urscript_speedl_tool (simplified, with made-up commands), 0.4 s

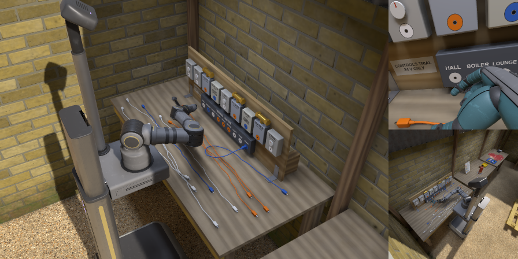R -45 1237 1725, -23 58 79, 96 0 27, 34, tips 12 8 104, 13 71 105, 5 37 62. Base. Camera 1318, -1 63 78, 100 1 0

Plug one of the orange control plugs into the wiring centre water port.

speedl(in_tool([0.003, 0.031, 0.151, 0.42, 0.01, -0.30]), a=5)
rq_move(148)
set_thumb([0.000, 0.000, 0.000])
set_index([0.000, 0.000, 0.000])
set_middle([0.000, 0.000, 0.000])
set_base([0.000, 0.000, 0.000])
